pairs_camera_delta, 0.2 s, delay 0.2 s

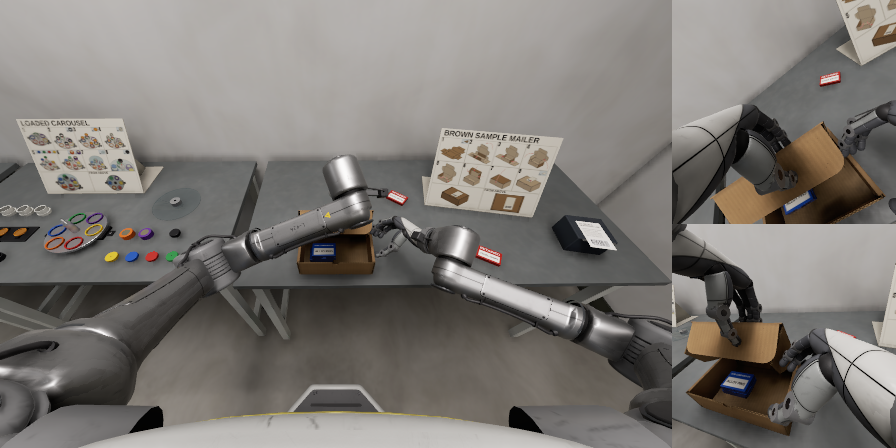R 120 54 704, -67 48 57, 0 -77 64, 60, tips 12 13 134, 25 89 136, 7 89 135, -12 89 132. L 32 -24 704, 0 71 70, 0 70 -71, 37, tips 14 -25 134, 25 -78 136, 6 -78 135, -11 -79 131. Base. Head 0 50. Camera 722, 0 -64 -77

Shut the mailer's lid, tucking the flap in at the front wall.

R: position x=+1 y=+25 z=+7 rotation rx=+0.0 ry=+0.0 rz=-0.1 grip=+1 thumb thumb_x=+0 thumb_y=+1 thumb_z=+0 index index_x=+1 index_y=+0 index_z=+0 middle middle_x=+0 middle_y=+0 middle_z=+0 ring ring_x=+0 ring_y=+0 ring_z=+0 | L: position x=+0 y=+34 z=-3 rotation rx=+14.4 ry=+0.3 rz=-0.3 grip=-2 thumb thumb_x=+0 thumb_y=-1 thumb_z=+0 index index_x=+0 index_y=+0 index_z=+0 middle middle_x=+0 middle_y=+0 middle_z=+0 ring ring_x=+0 ring_y=+0 ring_z=+0 | base forward=+0 left=+0 turn_left=+0.0
